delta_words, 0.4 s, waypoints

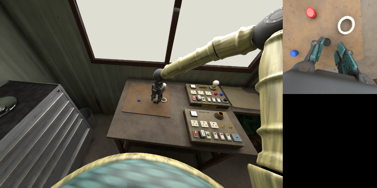R 121 631 571, 0 100 -1, 72 0 -70, 41. Base. Camera 691, 0 71 71, 100 0 0

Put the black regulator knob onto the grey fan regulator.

R left 5 down 5 away 9 tipaway 1 close 1 B500500500
